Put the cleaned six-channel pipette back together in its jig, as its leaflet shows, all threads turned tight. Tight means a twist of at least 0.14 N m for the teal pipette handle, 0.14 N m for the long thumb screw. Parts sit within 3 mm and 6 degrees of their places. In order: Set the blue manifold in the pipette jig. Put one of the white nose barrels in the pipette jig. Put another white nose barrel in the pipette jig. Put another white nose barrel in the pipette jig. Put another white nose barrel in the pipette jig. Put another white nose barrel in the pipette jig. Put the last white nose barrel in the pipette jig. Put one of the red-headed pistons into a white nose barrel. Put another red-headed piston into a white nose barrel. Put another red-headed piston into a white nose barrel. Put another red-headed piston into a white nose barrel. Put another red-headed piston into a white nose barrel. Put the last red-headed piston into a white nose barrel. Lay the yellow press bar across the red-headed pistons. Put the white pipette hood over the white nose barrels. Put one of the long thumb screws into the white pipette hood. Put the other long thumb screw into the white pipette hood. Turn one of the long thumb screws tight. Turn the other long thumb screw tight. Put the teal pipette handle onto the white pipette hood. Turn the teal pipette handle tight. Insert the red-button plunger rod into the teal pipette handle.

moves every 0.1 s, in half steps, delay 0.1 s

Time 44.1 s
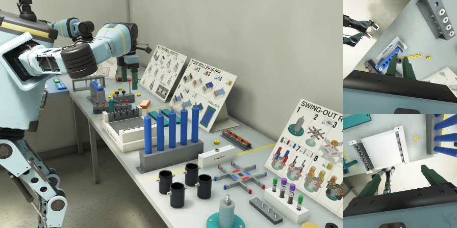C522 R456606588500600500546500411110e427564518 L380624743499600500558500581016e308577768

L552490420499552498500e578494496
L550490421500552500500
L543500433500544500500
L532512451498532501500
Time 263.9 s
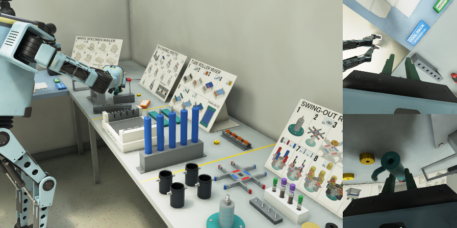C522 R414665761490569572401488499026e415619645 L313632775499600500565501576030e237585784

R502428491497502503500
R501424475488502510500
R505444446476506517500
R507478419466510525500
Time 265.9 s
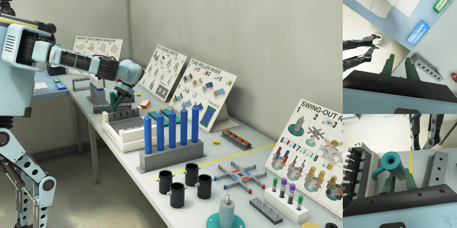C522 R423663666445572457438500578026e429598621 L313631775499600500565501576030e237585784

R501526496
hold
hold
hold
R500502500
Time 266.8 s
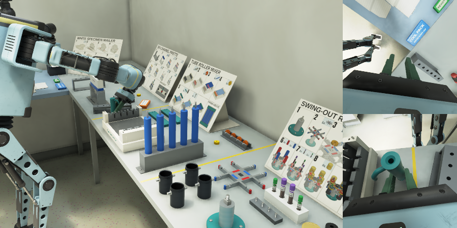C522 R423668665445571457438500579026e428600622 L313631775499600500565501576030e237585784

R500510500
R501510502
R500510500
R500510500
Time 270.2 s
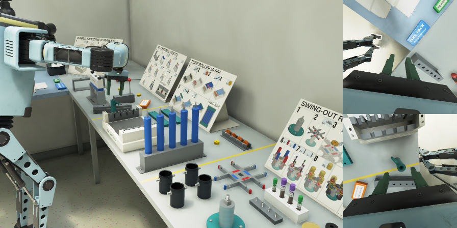C522 R425643667490599492422487439058e427580594 L313631775499600500565501576030e237585784

R492498494515450487500
R494514495508468491500
R498526499503484495500
R500520500
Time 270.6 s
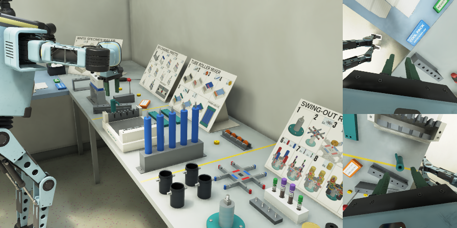C522 R423644666500600500445500416058e426580589 L313631775499600500565501576030e237585784

hold
hold
R501508498500488500500
R503516497500476500500
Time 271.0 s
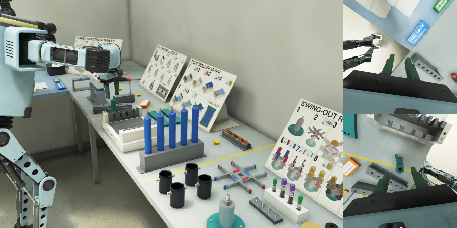C522 R423645666501600500447500415058e426580589 L313631775499600500565501576030e237585784

R503522497501470502500
R503528497501470502500
R501536498500480500500
R499540498
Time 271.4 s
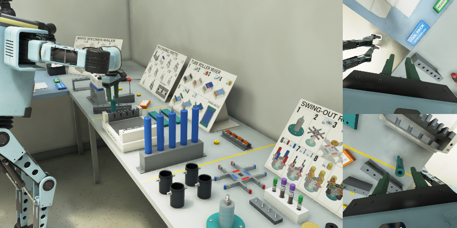C522 R424651665500600500466500406058e426582590 L313631775499600500565501576030e237585784

R500538500500498500500
R500530500
R500518500
hold
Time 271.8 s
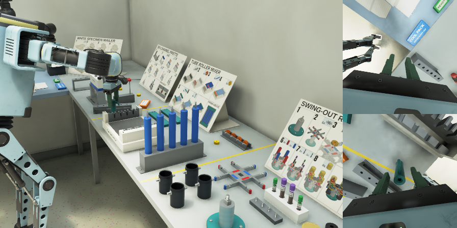C522 R424658665500600500468500405058e426584591 L313631775499600500565501576030e237585784

hold
hold
R500498500500500500460
R500500500500500500460
R500500500500500500460
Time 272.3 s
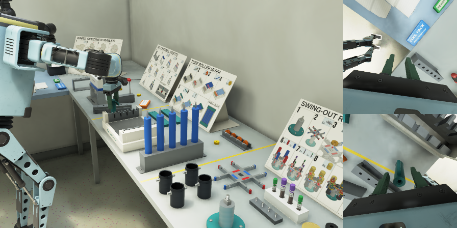C522 R424659665500600500468500405044e426584591 L313631775499600500565501576030e237585784

R500500500500500500463
hold
hold
R499488502
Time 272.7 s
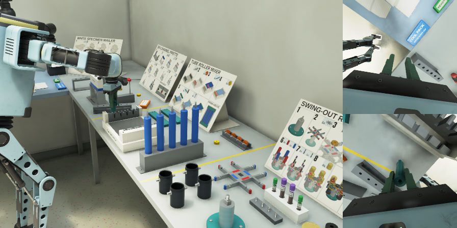C522 R424659665500600500468500405026e426584591 L313631775499600500565501576030e237585784

R495466504500498500500
R479450514500492500500
R453448531500482500500
R432448547500474500500e517488551
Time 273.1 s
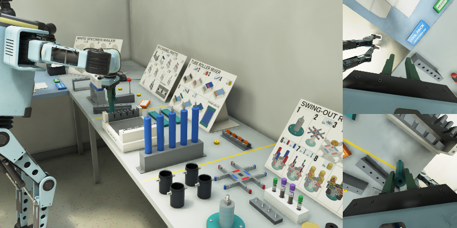C522 R419650668500600501475501403026e427583593 L313631775499600500565501576030e237585784

R418446555500470500500
R413444559500468500500
R411446559500466500500
R414446561500466500500
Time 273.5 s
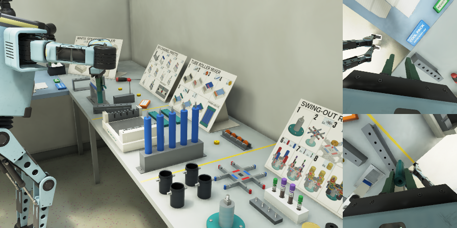C522 R400638681501600501499501400026e431580610 L313631775499600500565501576030e237585784

R415444565500466500500e503478612
R425444570500466500500e496470614
R438442579500464500500
R455442588500464500500
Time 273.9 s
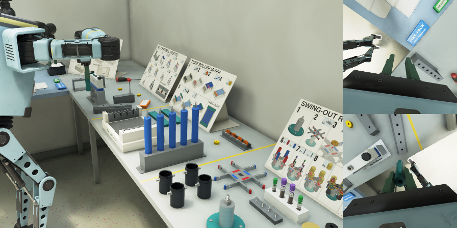C522 R384625696501600500525500403026e430575635 L313632775499600500565501576030e237585784

R475442599502466499500
R497448603502468499500
R520454603499470498500
R531462593502474499500
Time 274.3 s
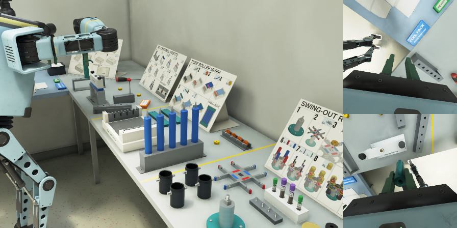C522 R383614718502600500549500413026e424569654 L313631775499600500565501576030e237585784

R535476575502482499500
R530496552501488498500
R521516527
R509524510
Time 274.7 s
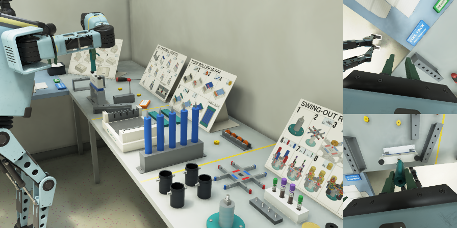C522 R388612730502600501557500418026e420569661 L313631775499600500565501576030e237585784

R502514501500500500500
hold
hold
R500502500
R502506501502498499500
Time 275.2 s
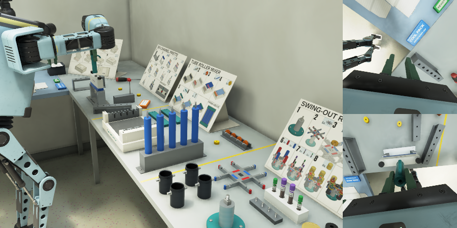C522 R388614730502600501557500418026e420570661 L313631775499600500565501576030e237585784

R502510501
R502510501500496500500
R501510502
R501512502
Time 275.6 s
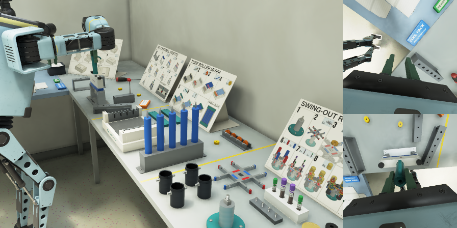C522 R389616731502600502559500420026e421571661 L313631775499600500565501576030e237585784

R500512500
R502510499
R500510500502500499500
R500512500
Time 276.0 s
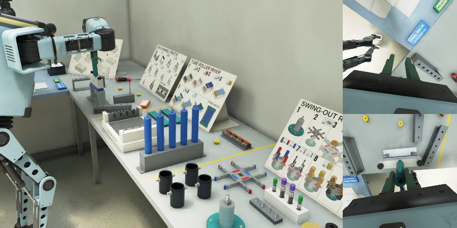C522 R389619731502600502559500419026e421572661 L313631775499600500565501576030e237585784

R500510500e501498498
R500500500
hold
hold
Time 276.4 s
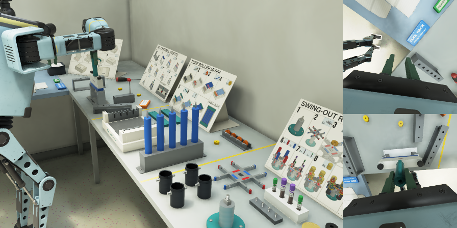C522 R389619731502600502559500420026e421571661 L313632775499600500565501576030e237586784

hold
hold
hold
R501500502501546502500
R501500502502590501500
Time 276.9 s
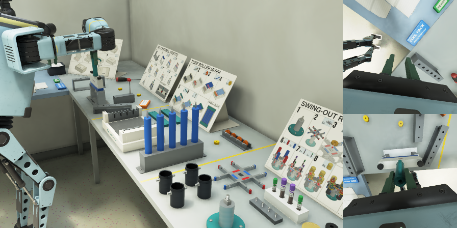C522 R389619731502600502548501412026e421571661 L313631775499600500565501576030e237585784

R500500500502606501500
R498500501505608503500
R499500502505608503500
R499500504505604503500
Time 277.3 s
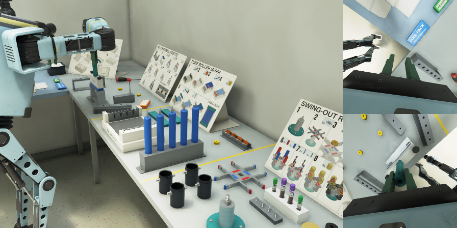C522 R389619730502600501470502405026e421572661 L313631775499600500565501576030e237585784

R499500504504580501500
R497500505504552501500
R498500507506538500500
R500500506506536500500
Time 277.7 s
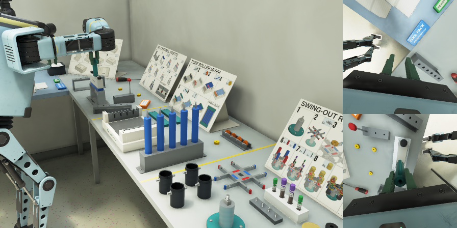C522 R389619730502600500430501429026e421572661 L313631775499600500565501576030e237585784

R500500506506536500500
R500500506506540500500
R500500506506566498500
R500500506506592498500
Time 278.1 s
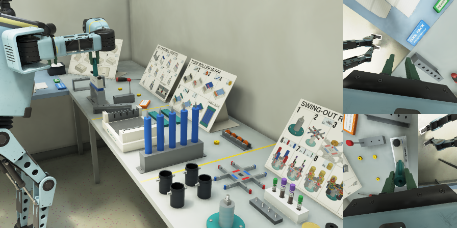C522 R389619730501600500409501459026e421572661 L313631775499600500565501576030e237585784

R502500506506606500500
R502500506506608500500
R501500504506608498500
R501500504506608498500
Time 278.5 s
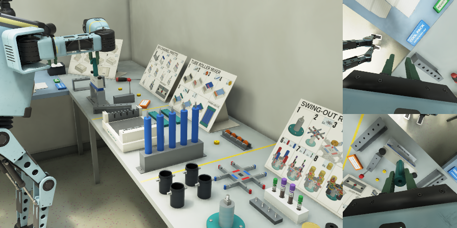C522 R389619730501600501407501537026e421573661 L313631775499600500565501576030e237585784

R501500504504610499500
R503500503504610499500e500492500
R503500503504608499500
R503500503504608499500
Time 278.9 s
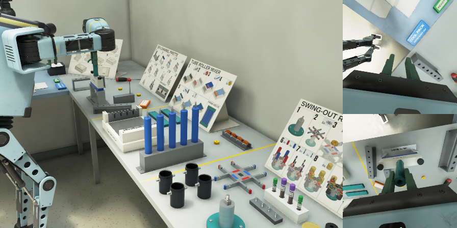C522 R389619731501600501464500593026e421572661 L313631775499600500565501576030e237586784

R502500501504610501500
R502500501506610500500
R502500501506608500500
R501500504506602500500
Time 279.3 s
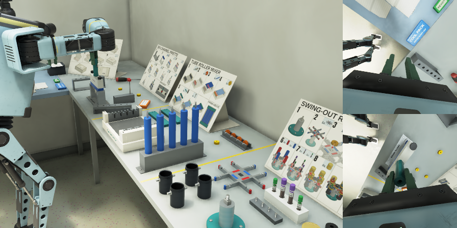C522 R389619730502600501544499590026e421572661 L313631775499600500565501576030e237585784

R503502503504564499500
R503502503504522499500
hold
hold
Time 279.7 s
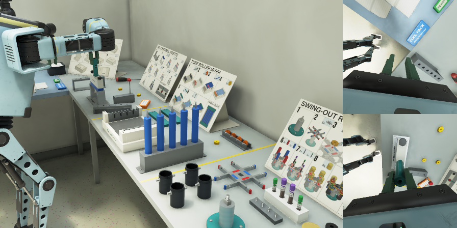C522 R389619731502600500567499574026e421572661 L313631775499600500565501576030e237585784

R503502503504500499540
R503502503504500499540
R501502502504498499539
R500500500
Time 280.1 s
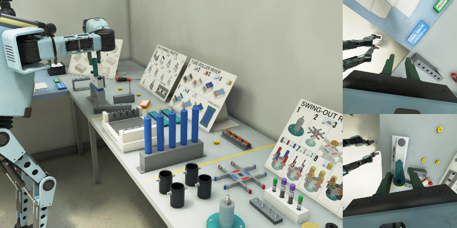C522 R389619731502600501567498574060e421572661 L313632775499600500565501576030e237586784

R500498500502500499500
R500500500
R500500500500492500526
R499500498498454501500
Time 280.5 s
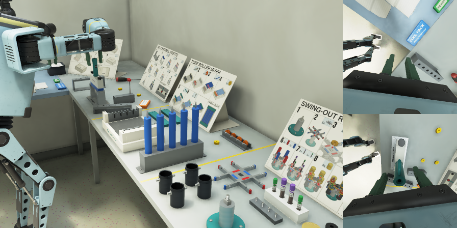C522 R389619731502600502566497575084e421572661 L313631775499600500565501576030e237585784

R499500498496412501500e498494501
R500500500496390501500
R500500500498384499500
R500502500499384498500
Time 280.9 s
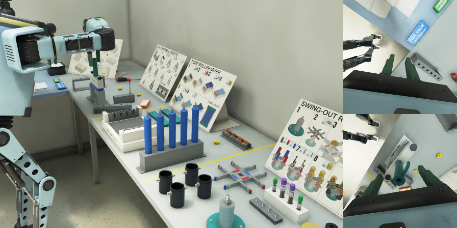C522 R389619731501600501496499600096e421572661 L313632775499600500565501576030e237585784

R500500500500384500500
R500500500498384501500
R500500500498384499500
R498500501499384498500
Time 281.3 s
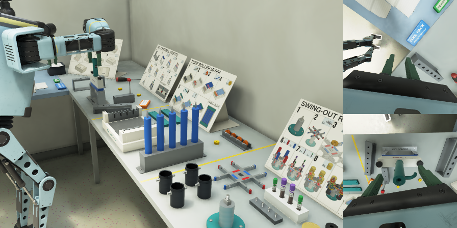C522 R389619731501600501421501561096e421573661 L313631775499600500565501576030e237585784

R500500500500384500500
R500500500500384500500
R500500500500384500500
R500500500498384499500
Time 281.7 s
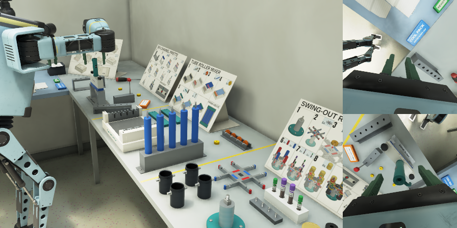C522 R389619731501600501403501478096e421574661 L313631775499600500565501576030e237585784

R500500500498382499500
R500500500500382500500e502494499
R500500500500384500500
R500498500499384498500
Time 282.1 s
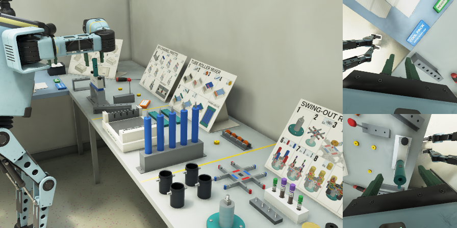C522 R389619731501600501456502410096e421573661 L313632775499600500565501576030e237586784

R500498500498384499500
R500502500498384499500
R500502500498384501500
R500500500498384501500
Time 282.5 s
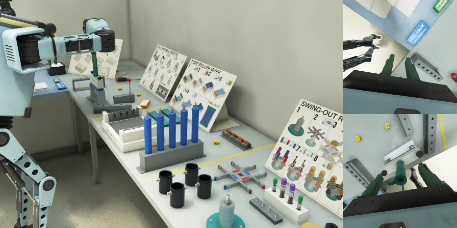C522 R389619731501600501541500409096e421574661 L313631775499600500565501576030e237586784

R500498500500384500500
R500500500499384498500
R500500500499384498500
R500500500498384499500e500494500
